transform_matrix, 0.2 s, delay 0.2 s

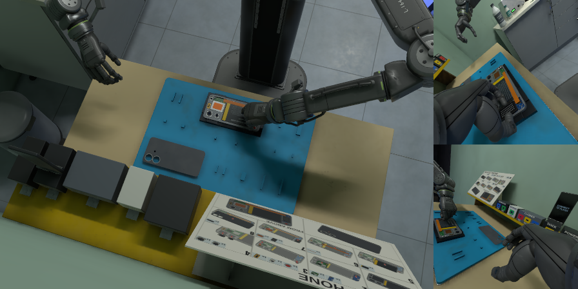R 429 -321 142, 1 50 -87, 87 42 25, 43, tips 13 11 105, 18 67 105, 3 67 105, -10 67 102, -23 69 92. L 414 66 26, -7 3 -100, -5 100 4, 8, tips 15 -24 91, 15 -52 92, 6 -37 56, -8 -35 50, -18 -34 45. Base. Camera 855 113 1068, -30 -12 -95, -28 96 -3
right matrix: -0.494 0.870 0.007 0.429 0.756 0.425 0.498 -0.321 0.430 0.252 -0.867 0.142; gripper: 0.043; thumb: 0.013 0.011 0.105; index: 0.018 0.067 0.105; middle: 0.003 0.067 0.105; ring: -0.010 0.067 0.102; little: -0.023 0.069 0.092
left matrix: -0.996 -0.054 -0.068 0.414 -0.056 0.998 0.034 0.066 0.066 0.037 -0.997 0.026; gripper: 0.008; thumb: 0.015 -0.024 0.091; index: 0.015 -0.052 0.092; middle: 0.006 -0.037 0.056; ring: -0.008 -0.035 0.050; little: -0.018 -0.034 0.045
base: 0.000 0.000 0.000

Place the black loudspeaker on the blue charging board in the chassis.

right matrix: -0.494 0.869 0.008 0.430 0.756 0.425 0.498 -0.321 0.430 0.252 -0.867 0.142; thumb: 0.013 0.012 0.105
left matrix: -0.996 -0.054 -0.068 0.414 -0.056 0.998 0.034 0.066 0.066 0.038 -0.997 0.026; gripper: 0.011; thumb: 0.014 -0.021 0.091; index: 0.015 -0.055 0.092; middle: 0.006 -0.037 0.057
